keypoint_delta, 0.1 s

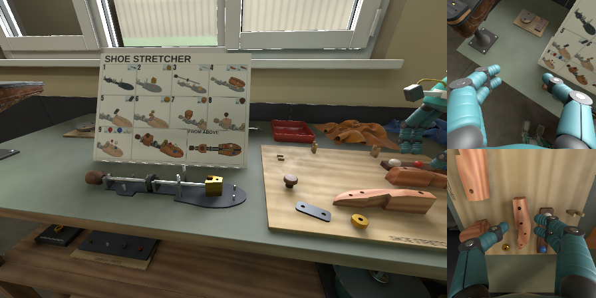R 407 171 306, -1 100 -1, 12 1 99, 41, tips 0 -30 145, 12 29 146, -12 28 147. L -395 -7 264, -23 78 58, 93 0 37, 69, tips 0 44 145, 12 -43 147, -12 -43 147. Base. Head -7 28. Camera 252, 0 46 89, 100 0 0

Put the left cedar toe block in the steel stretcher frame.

R500503500499500496501500504t500499500i500500500m500500500 L500500500505500502496500498i500500500m500500500 E500500
